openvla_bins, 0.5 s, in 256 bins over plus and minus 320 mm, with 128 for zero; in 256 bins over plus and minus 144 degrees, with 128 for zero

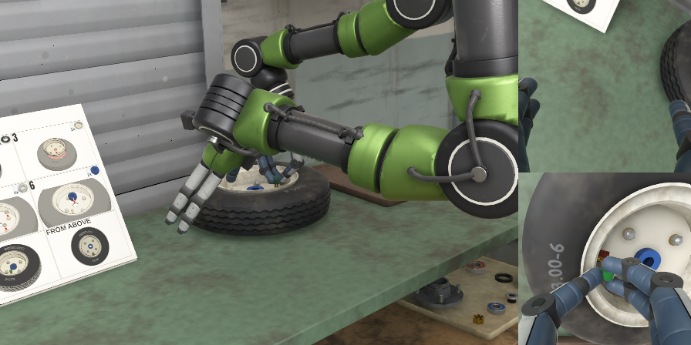R 36 6 1399, -7 92 37, -82 -27 51, 0, tips 0 -9 145, 12 7 146, -12 8 146. L -82 38 1113, -35 67 66, 51 -45 73, 126, tips 0 76 145, 12 -74 147, -12 -74 146. Base. Camera 505, -4 -96 -29

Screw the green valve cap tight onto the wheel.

127 128 128 130 180 144 0 128 128 128 128 128 128 128 128 128 128 128 128 128 128 128 255 128 128 128 128 128 128 128 128 128 128 128 128
